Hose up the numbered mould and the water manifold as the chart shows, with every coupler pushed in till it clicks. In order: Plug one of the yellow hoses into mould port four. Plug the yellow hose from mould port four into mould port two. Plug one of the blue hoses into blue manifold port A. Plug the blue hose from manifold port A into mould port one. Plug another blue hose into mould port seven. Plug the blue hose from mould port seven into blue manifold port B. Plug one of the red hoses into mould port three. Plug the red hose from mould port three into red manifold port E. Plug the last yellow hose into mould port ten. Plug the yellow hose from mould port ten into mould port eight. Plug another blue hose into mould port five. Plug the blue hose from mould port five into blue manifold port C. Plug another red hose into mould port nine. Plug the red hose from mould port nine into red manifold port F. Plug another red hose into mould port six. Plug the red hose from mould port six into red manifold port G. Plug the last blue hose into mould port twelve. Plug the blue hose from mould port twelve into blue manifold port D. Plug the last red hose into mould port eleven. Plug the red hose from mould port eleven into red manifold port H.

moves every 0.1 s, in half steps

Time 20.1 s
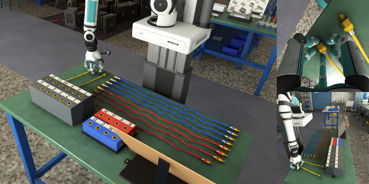C536 R445700586510599508425512435038t500473647i526492647m516522647r484522647l475492647e463538575

Rt500505500i495501500m497496500r503496500l506502499
Rt500505500i495502500m497496500r503496500l506502499
R503502500501500499500t500505500i495502500m497496500r503496500l505502500
R501502499507500493500t500505500i495502500m497496500r500499500l505502500
R500500497513500485500t500505500i495502500m500499500l505502500
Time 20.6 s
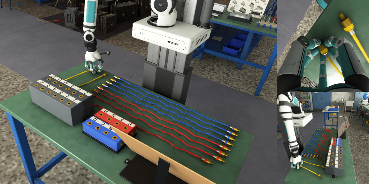C536 R445700586512599510425516435027t500478647i519494647m512517647r487518647l483494647e462539574

R500500497520498475500t500506500i495502500l505502500
R500498497526500469500t500501499i494502499l500500499
R499500496530500468500i494502500
R499500496530500468500t500505498i498500499m498497499r502498499l505501498
R499502496529500466500m498498499
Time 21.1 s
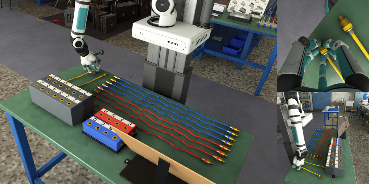C536 R444699586537587532434549443027t500480647i514496648m513517647r486518647l483495647e456547563

R499502496530500465500m497499499l505501499
R499502496530498465500
R499500496530498465500i498500499
R500498494530500465500r502500500
R501494496530500468500
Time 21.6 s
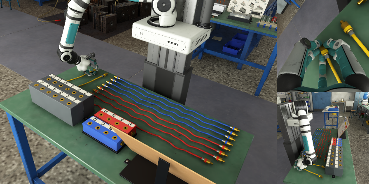C536 R443697585560560552455580460023t500482647i515496647m512516647r487516646l485496647e451567553

R503496497519500479500
Rt500501499i497500498
R504500501
Ri498500499
hold
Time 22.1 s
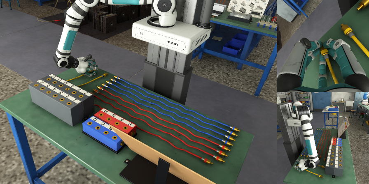C536 R443697585566550556462586467022t500484646i514495646m511517647r487516646l486496647e450574551

Rt500501500
hold
R504502501m499498499
hold
hold
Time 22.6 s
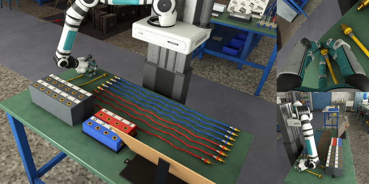C536 R443697585565550556462586467021t500484647i514495647m512516646r488516646l486496647e450574551

Rt500503499i496501498m498498499r502499499l505501498
Rt500506497i492503496m495494497r505495497l510503495
Rt500509495i487505492m492490493r508491494l514504492
Rt500510495i485505491m491488492r509490493l516505491
Rt500507496i485504491m491489492l516504490
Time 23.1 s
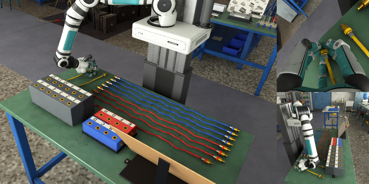C536 R443697585566550556462587467016t500488645i513496646m511514646r489514645l487496646e450574551

hold
Ri485504491
Rm491490493
R503498500
hold
R503498500
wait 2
R503504500490500513500t500505497i487503492m492492494r507493495l513503492
R504510501481500524500t500503499i490502495m493495496r505496497l511502494
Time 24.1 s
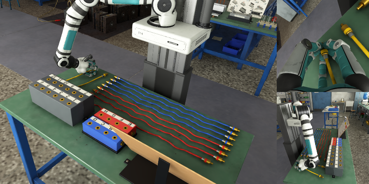C536 R443697585564554555460584464016t500488645i513496646m511514645r489514645l488496646e450572551

R503510503478500527500t500502499i492502496m494497497r504498498l509502495
R504512501478500524500t500501499i493502496m495499498r503499499l507502496
R501510501486500514500t500501499i494502496m496500499r503501499
R500506500494500506500i494502497m496502500r503503500l506502497
Rt500501500i495502498m497502500
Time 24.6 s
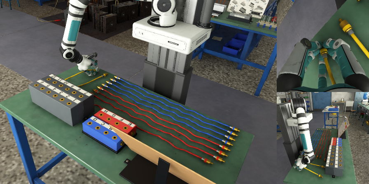C536 R444699585554571546447571453016t500485646i514495646m511513645r488512645l487495647e452561555

Rr502504501
R503506500m497502500l505502497
Ri495502497m498502500
Rt500501499i497501498r501503500l504501498
Rt500501500i499500499m500501500r500501500l502500499
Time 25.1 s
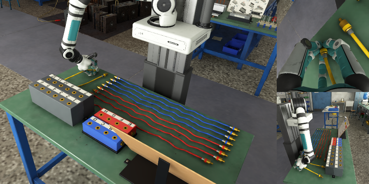C536 R443699585553571546447571453017t500485646i514494646m511512645r488512645l486494647e452561555

Rt500499500i501500500l499500500
Rm501501500r499501500
Rt500499500i501500500m501502500r499502500
Rt500499500i501500500r499503501l499500500
Rt500497500i503499500m502505501r497506501l497499500
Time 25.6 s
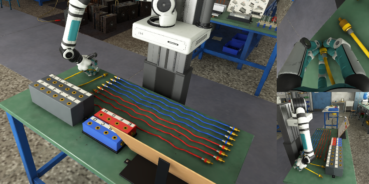C536 R443699585553571546447570453017t500483647i516493647m512511644r488511644l485494647e452561555

Rt500492500i509498500m505510502r495511502l491498500
Rt500487499i511498500m508516502r491517502l488497499
Rt500487499i510498500m510520503r490521503
Rt500493500m510521503r489523504
Rt500500501m510521504r490523505
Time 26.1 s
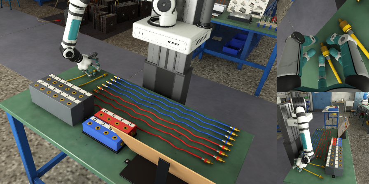C536 R444698585553571546446570453039t500468646i527491647m517519643r483519643l473491646e452560555

Ri501500500m509521504r491523505
Rm508521505r491523505
Rm508522505r492524505
Rm508522505r492525505
R500514500500500500500m508523505r492526505
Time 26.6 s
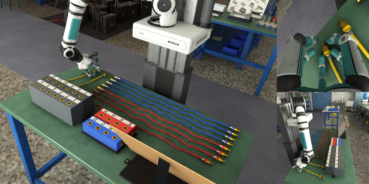C536 R444698585553572545446570453041t500471647i528491647m518521644r481521644l472491646e452559555

R501506501491500511500m508524506r491527506
R503498503480500522500m508525506r492528506
R507490504473500529500m507524505r492527505
R508484506470500535500
R508480506467500538500m504513502r495516502
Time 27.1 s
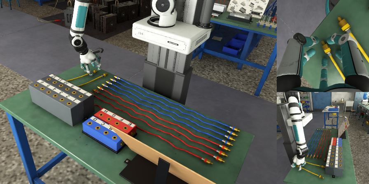C536 R444695585532591528432542441072t500471647i528491647m525544649r474546649l472491646e457544562

R508478506466500536500m500499501r500507501
R508478506470500532500m494484498r506484499
R507480507477500528500m493480497r507478497
R504488504486500517500m493484497r507479497
Rm496491498r505488498
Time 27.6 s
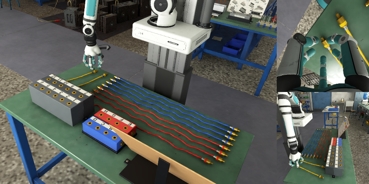C536 R444690586509599508425512435048t500471647i528491647m519527647r481528647l472491646e467530573

Rr503493499
hold
R503504500
R494520491500504500500
R486534483501508501500
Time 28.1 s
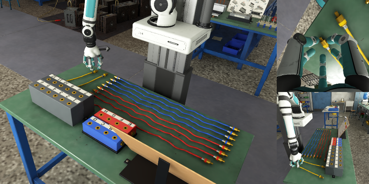C536 R443693584510599507424512436043t500471647i528491647m517524646r483523647l472491646e466532573

R490532487501508501500
R499520496
R503512500500500500500
R504510501
R504510501
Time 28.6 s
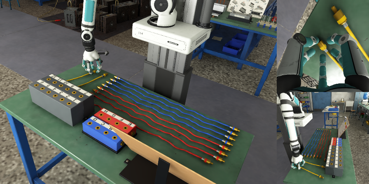C536 R442698583510599508422513438043t500471647i528491647m517524646r483523647l472491646e463537572

R506508503
R506506503
R504506501
R503506503
hold
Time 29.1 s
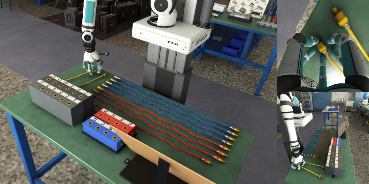C536 R443700584510599508422513438043t500471647i528491647m517524646r483523647l472491646e462539573

hold
hold
Rt500504500i497501500m498497500r502497500l502501500
Rt500505500i495502500m497496500r503496500l504502500
R503502500500500500500t500506500r503496500
Rt500506500i495502500m497496500r503496500l504501500
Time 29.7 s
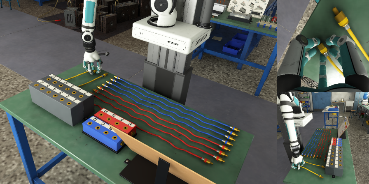C536 R443700584510599508423513438034t500476647i524493647m515521647r485520647l476492646e462539573

R500502500501500499500t500506500i495502500m497496500r503496500l504501500
R500502500504500496500t500506500i495501500m497496500r503496500l504501501
R499500499510500487500t500506500i495501500m497496500r501500500l504502501
R499498496516500479500t500507499i495502500m500500499l505502500
R499498496522500473500t500501499i495502500l506502500
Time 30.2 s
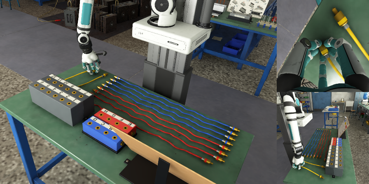C536 R442699583522596517425528440026t500482648i517495647m513518647r486518647l481494647e460541569

R497498497526500469500i494502499l506502499
R497500497527500468500i494502500l506502500
R499500496526500466500i499500499
R499500496526500466500t500502499i498501498r501498499l502501498
R499500496527500468500
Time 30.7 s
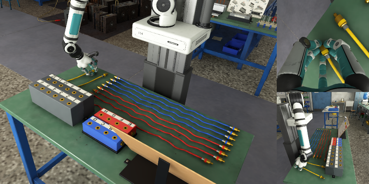C536 R442698583548579538438562451026t500482647i515495647m514518646r487518647l485496647e454553558

R499500496527500468500m499499500
R499500496526500466500l502500499
R499498496526500466500i497500499
R500496497524500471500m499501500
R501496499516500482500m499501500
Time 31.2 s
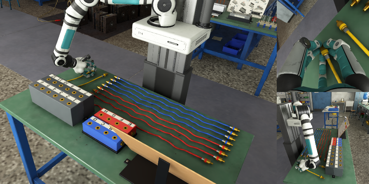C536 R441697582567552553459585468024t500483646i514496647m513517646r487516646l485495647e450573551

hold
hold
R503500500501498499500
hold
R503500500500500500500
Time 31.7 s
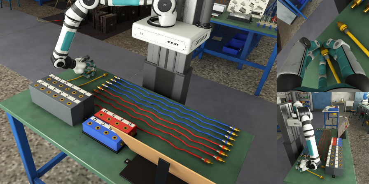C536 R441696582568550554461587469024t500483646i514496647m513517646r487517646l485495647e450576550

hold
Rt500502499i496501498m499499499r502498499l503501498
Rt500505498i491503496m496495497r505494497l508502496
Rt500509496i486504492m493491494r508490494l513504492
Rt500509496i485505491m492490494r509489493l515504492
Rl515504491
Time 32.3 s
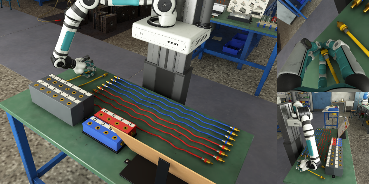C536 R441696582568550554461587469018t500487645i513496646m512515644r488514645l487496646e450576550

Ri485504491
Ri485504490
R504500501499500501500t500504497i487503492m494493496r507492495l512504493
R503506503490500513500t500502498i490503494m496496497r506495496l509503495
R503510503481500524500t500501499i492502495m497498498r505497497l507502496
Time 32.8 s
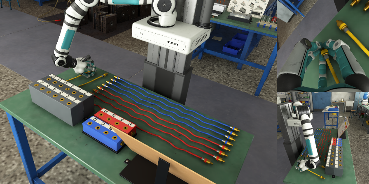C536 R441697582565556551456583465017t500486644i513496646m512514644r488514645l487496646e450574551

R504510501480500528500t500501500i494502496m497500499r504498498l506502497
R504512501480500525500t500500501i494502497m497502500r503500499l505502497
R503510500487500515500i495502497m498503501r502501500l504501498
Rm498504502
Ri495502498m499505502r502503501
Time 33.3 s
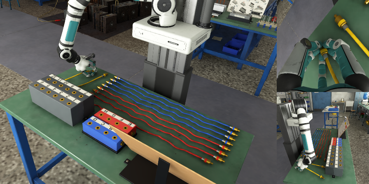C536 R441699583555571544445571456018t500485646i513495646m512513645r488512645l486495646e451562554

Rt500500499l504501498
Ri496502498r502504501
hold
Ri496501498
Ri497501498m499504501r502503501l503501499
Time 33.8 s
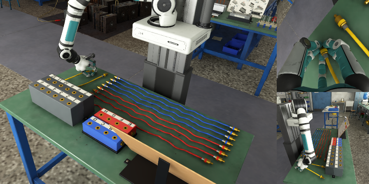C536 R441699582555571544445571456018t500484646i513494647m512513645r488512645l486494646e451562554

Ri499500499m500501500r500501500l501500499
Rt500499500i500501500l499500500
Ri501500500m501501500r499501500
Rt500499500m501502500r499502500l499500500
Rt500499500i501500500m501503501r499503501l499500500
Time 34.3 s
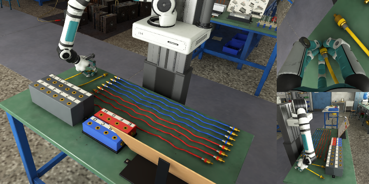C536 R441699582555571544445571456018t500482646i515493647m513511644r487511644l484493647e451562554

Rt500497500i503500500m503506501r498506501l497499500
Rt500492500i509498500m505511502r495511502l492498500
Rt500487500i513497499m508518502r492517502l489497500
Rt500488500i510498500m509520503r492520503l491498500
Rt500495500m509522504r492521503l494499500
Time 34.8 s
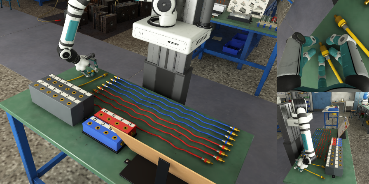C536 R441698582555571544445571456036t500469646i526491646m516517643r484516643l474491647e451562554

Rt500501501m508522505r492521504
Rm508522505r493521504
Rm507523505r493522505
Rm507524505r494522505
Rm507524505r494523505
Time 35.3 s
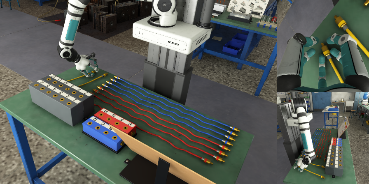C536 R441698583555571544444570456040t500471647i527491647m518521644r482521644l473491647e452561554

R500514500500500500500m507525506r494523506
R501506501491500511500m507526506r494524506
R504498501481500524500m507527506r494525506
R507490504473500532500m507526505r494524505
R508484506471500536500
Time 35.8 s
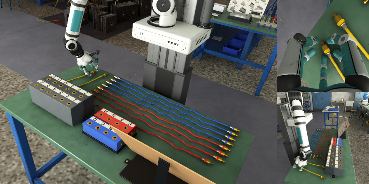C536 R441696583539586531432550446060t500471647i527491647m522537649r479537649l473491647e455549559

R508480506470500538500m505515502r496513502
R508478506468500539500m500506501r500499500
R508478506470500535500m495484498r505484498
R508482506477500528500m493479497r506480497
R506490503488500517500m494480497r505484497
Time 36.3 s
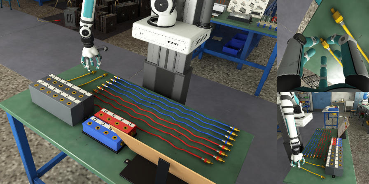C536 R442691583511599509423514438052t500471647i527491647m520532648r480529648l473491647e465532570

Rm496489498
R503500500r502496499
R501500501m499497499
hold
hold
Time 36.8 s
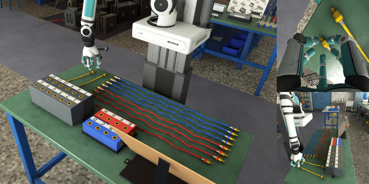C536 R442691583510599508422513438042t500471647i527491647m517524646r483524647l473491647e466531571

R493518493497500500500
R485534484497498500500
R490532487
R499520496
R503512503
